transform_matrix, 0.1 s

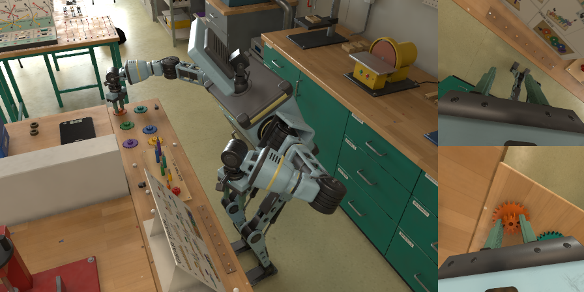R 507 -659 20, 1 1 -100, -83 -56 -1, 33. L 345 383 195, 0 0 -100, 31 -95 0, 60. Base. Camera 777 1168 1131, -34 -71 -62, -90 44 -1
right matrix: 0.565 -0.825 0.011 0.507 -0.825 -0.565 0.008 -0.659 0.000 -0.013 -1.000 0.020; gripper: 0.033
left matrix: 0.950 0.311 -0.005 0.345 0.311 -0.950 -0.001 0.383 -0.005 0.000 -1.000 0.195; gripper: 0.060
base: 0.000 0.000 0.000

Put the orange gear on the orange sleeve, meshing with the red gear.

right matrix: 0.572 -0.820 0.011 0.506 -0.820 -0.572 0.008 -0.655 0.000 -0.013 -1.000 0.040; gripper: 0.022
